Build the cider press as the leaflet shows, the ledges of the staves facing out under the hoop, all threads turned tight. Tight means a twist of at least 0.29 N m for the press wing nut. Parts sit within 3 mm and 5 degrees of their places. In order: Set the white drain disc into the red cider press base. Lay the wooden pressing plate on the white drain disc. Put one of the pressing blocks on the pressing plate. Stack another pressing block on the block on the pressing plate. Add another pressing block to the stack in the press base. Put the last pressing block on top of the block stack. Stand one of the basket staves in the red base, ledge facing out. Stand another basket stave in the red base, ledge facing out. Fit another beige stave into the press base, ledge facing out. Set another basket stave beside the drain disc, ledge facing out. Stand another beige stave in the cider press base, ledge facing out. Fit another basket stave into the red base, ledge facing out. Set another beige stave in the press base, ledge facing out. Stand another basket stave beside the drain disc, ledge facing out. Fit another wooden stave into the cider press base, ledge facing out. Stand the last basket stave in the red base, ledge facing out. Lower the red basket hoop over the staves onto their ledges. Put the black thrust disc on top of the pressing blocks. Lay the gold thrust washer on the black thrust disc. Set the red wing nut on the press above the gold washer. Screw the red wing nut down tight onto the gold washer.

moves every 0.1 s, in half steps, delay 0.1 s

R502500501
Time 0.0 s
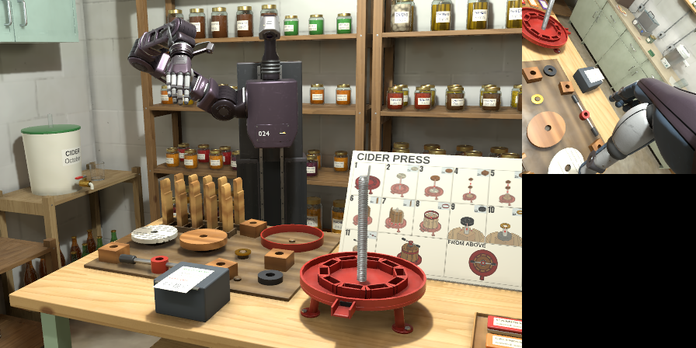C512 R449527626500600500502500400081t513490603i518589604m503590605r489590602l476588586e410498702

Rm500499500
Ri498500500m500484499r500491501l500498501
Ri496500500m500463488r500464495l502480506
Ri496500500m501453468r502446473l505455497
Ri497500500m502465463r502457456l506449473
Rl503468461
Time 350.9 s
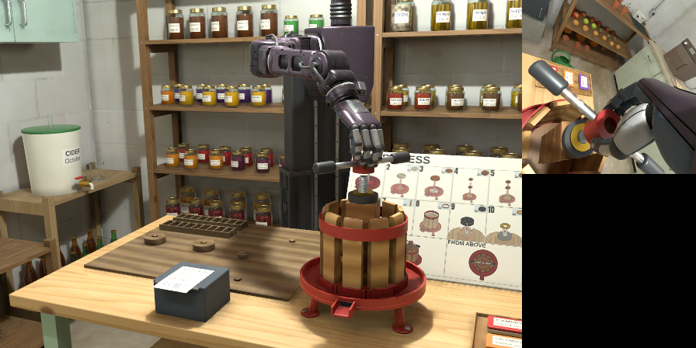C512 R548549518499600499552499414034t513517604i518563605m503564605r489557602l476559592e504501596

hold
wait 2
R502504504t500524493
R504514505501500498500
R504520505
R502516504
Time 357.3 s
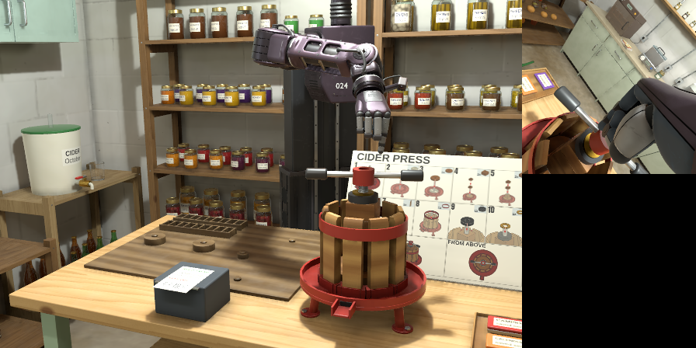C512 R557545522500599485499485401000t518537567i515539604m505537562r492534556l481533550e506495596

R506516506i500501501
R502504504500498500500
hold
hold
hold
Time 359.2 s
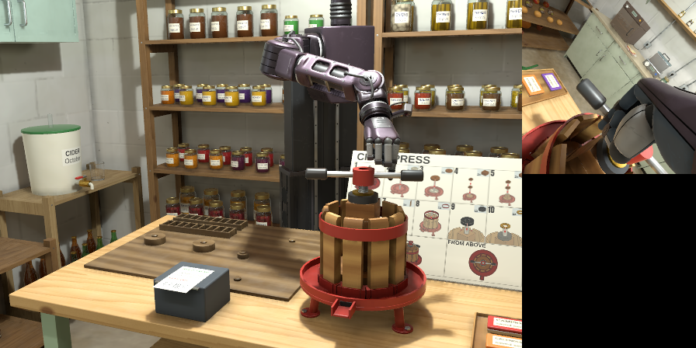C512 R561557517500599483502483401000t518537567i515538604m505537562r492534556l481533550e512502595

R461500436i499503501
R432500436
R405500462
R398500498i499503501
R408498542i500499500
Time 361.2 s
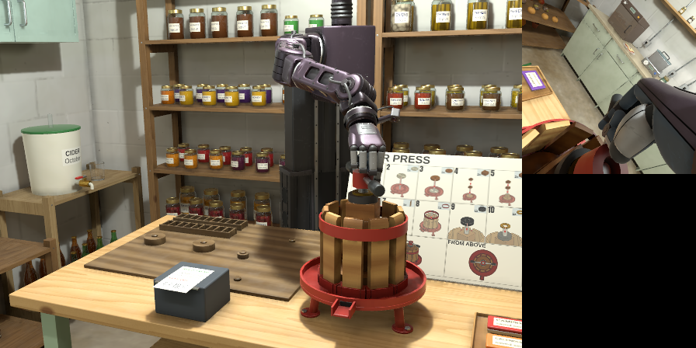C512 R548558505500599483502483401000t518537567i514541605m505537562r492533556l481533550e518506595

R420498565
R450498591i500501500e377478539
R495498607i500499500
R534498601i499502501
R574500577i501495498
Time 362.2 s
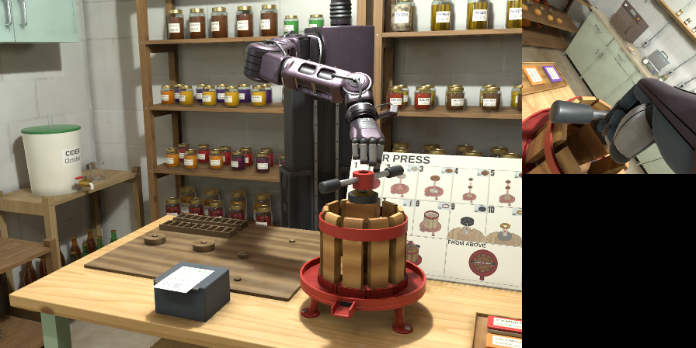C512 R555558527500599483502483402000t518537567i515536603m505537562r492533556l481533550e501503597

R494500403i499504502
R455500411
R421498439i499503501
R402498472i499503501
R398498514i500502501e403492513
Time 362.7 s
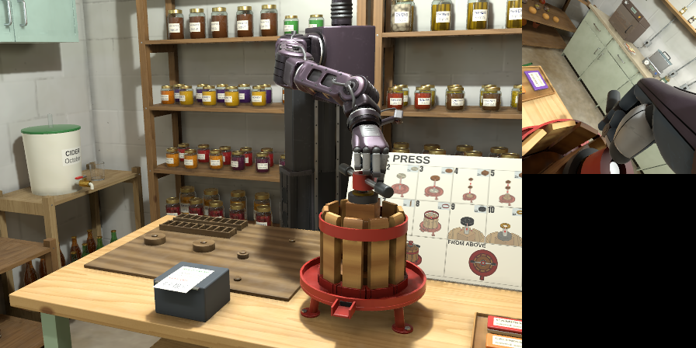C512 R550559505500599484502484401000t518537567i515539604m505537562r492533556l481533550e518507595

R408498552e375480523
R441498586
R478498603i500501500
R524500602i500499500
R562500588
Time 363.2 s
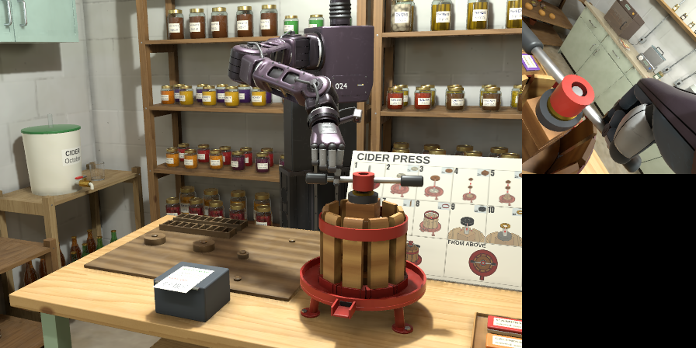C512 R534559521500598482502482402000t518537567i514543605m505537562r492533556l481533550e492504601

R591500555i500497499
R607502519i500498499e562504474
R602502476e588502467
R584500440i500498499e601502470
R549500415i499502501
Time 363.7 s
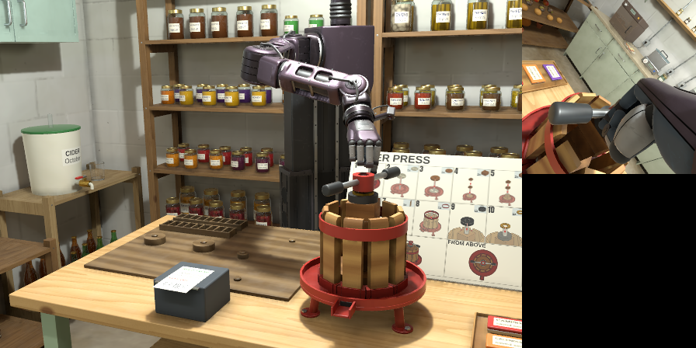C512 R556559526500599483502483402000t518537567i514541604m505537562r492533556l481533550e499505598

R511500402
R464500409i500501500
R431498426i500498499
R405498462i500498499
R396498499i499502501
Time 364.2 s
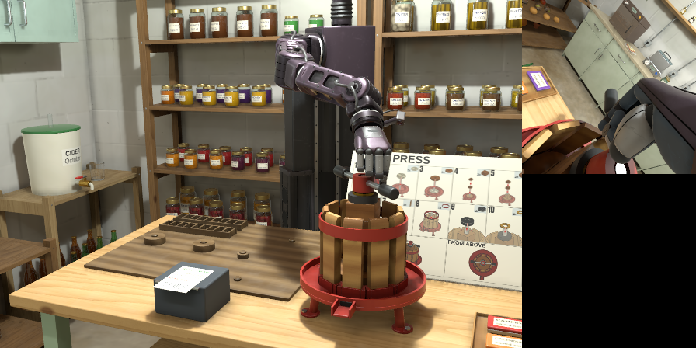C512 R552560505500599484502484401000t518537567i515539604m505537562r492533556l481533550e519508595

R406498541e380486519
R427498574e369480532
R469500599i500498499
R507500607
R550500595
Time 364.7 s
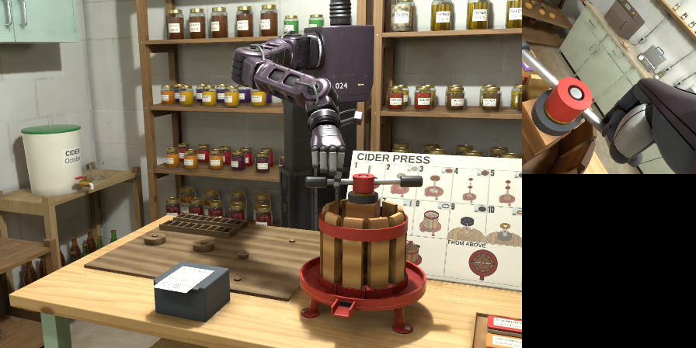C512 R534560519500598482502482402000t518537567i514542605m505537562r492533556l481533550e494506600

R580500571
R590502537i500497499e542500480
R586502508
R569498485
R552498479i500501500
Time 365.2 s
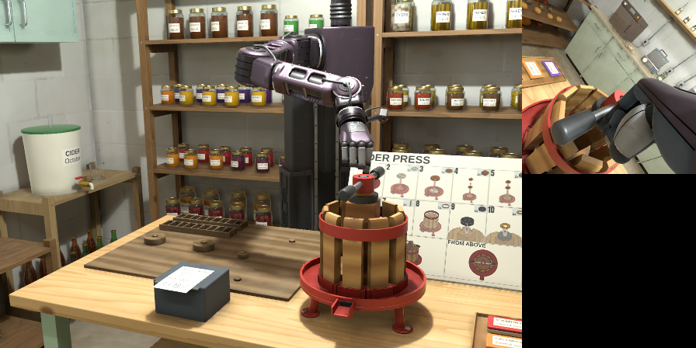C512 R550560530500598482502482402000t518537567i515538604m505537562r492533556l481533550e495506600

R536498478i500502501
R523498479
R516498482
R510498488i499501500
R508498495
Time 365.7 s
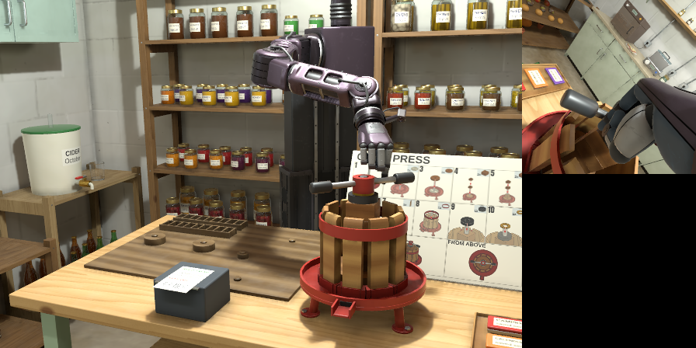C512 R559560524500599483502483401000t518537567i515539604m505537562r492533556l481533550e505507597

Ri499502501
hold
hold
R502500501i499504501
R503500495
R506500483i499505502
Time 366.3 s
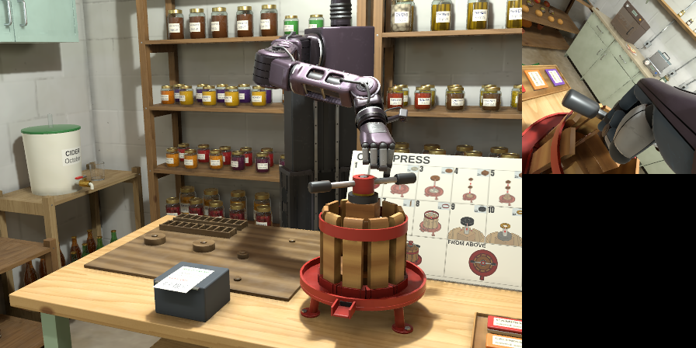C512 R559560524500598483502483402000t518537567i515538604m505537562r492533556l481533550e507507596

R509500475
R508500474
R505500482
hold
Ri498509503
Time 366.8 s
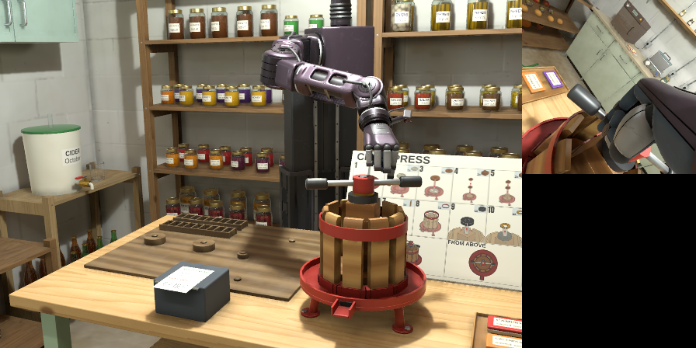C512 R560560519500599483502483401000t518537567i515536603m505537562r492533556l481533550e511508596

Ri498510503
Ri498511503
Ri498512504
R501500510
R495500523i498513504
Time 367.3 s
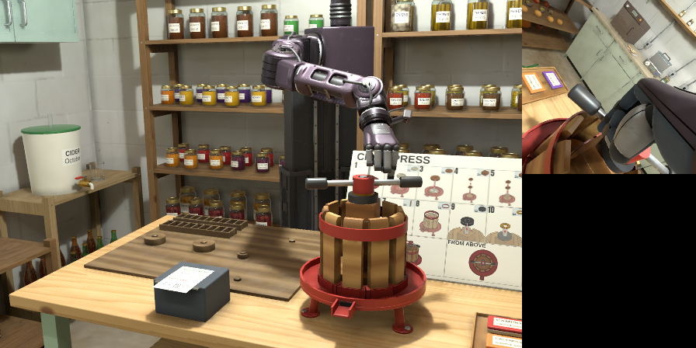C512 R560560519500598483502483402000t518537567i515537603m505537562r492533556l481533550e511508595

R492494531
R490484529
R495462523i500498499e480474501
R500442512i500496499
R504430505
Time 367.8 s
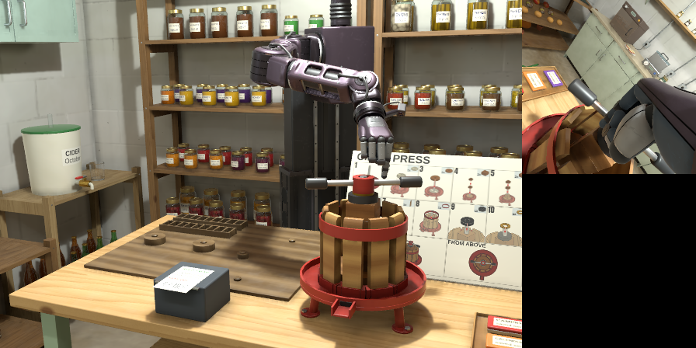C512 R559555524500598482502482402000t518537567i514542605m505537562r492533556l481533550e505506596

R506428509i500499500
R516428537
R530430572e485456505
R540430593e486440507
R541436594e500424507
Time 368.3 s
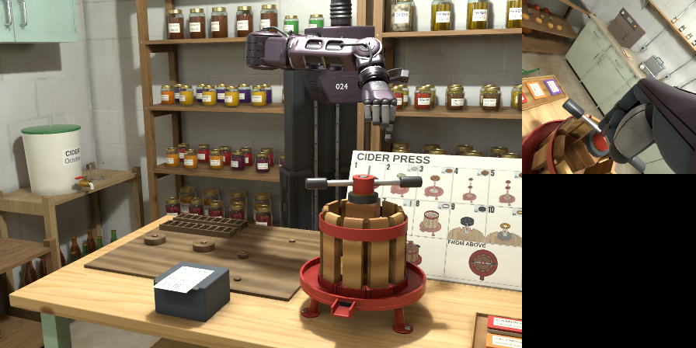C512 R563538533501598482502482402000t518537567i514540605m505537562r492533556l481533550e502496597

R535448578e507430507
R525464557e507446507
R515480531e507468504
R506492513
hold
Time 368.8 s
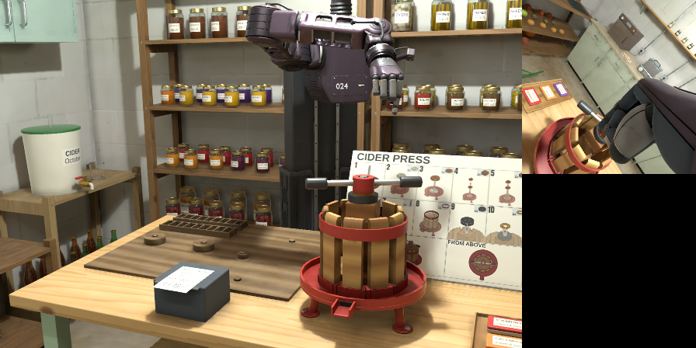C512 R569528547500598482502482402000t518537567i514540605m505537562r492533556l481533550e503482599

hold
Rt500500502i500503501m500500501
Rt499498515i499514503m500501508r500499504l500499501
Rt497484532i500532503m499511528r499502522l501498512
Rt496464534i501541500m498536540r498524542l499509532
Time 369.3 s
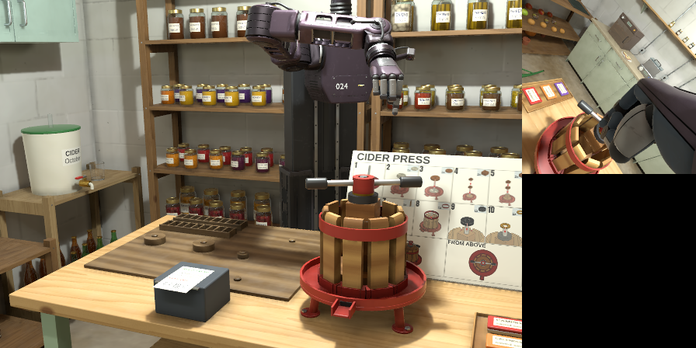C512 R569529547500598483502483402000t517537576i514547607m505537568r492533559l481532551e503482599

Rt496456520i503533498m499548532r497548541l495537539
Rt498470506i503518497m500542514r499548523l494554523
Rt499484499i503511497m500518502r500531505l496544504
Rt500494499m500508500r500513499l500520495
Rt500496499r500509499l501508496
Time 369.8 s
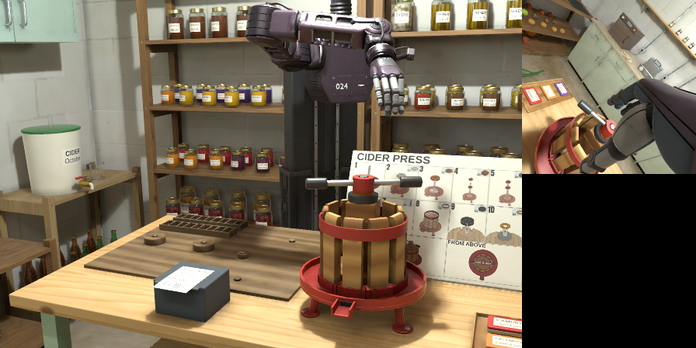C512 R569529547500599483502483402080t513493604i517584606m503586605r490583603l476582589e503482599

Rm500503500r500506499
hold
hold
hold
hold
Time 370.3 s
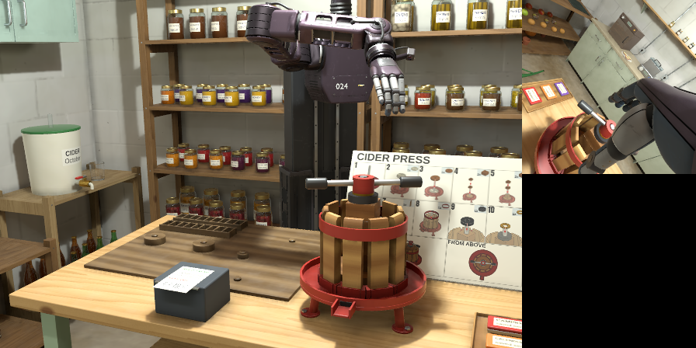C512 R569529547500599483502483402081t513490603i518587605m503589606r490590602l477587586e503482599

hold
hold
hold
hold
hold
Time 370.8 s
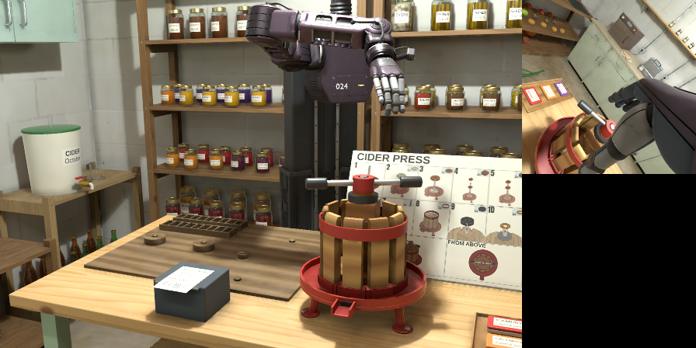C512 R569529547500599483502483402081t513490603i518587605m503589606r490590602l477587586e503482599

done
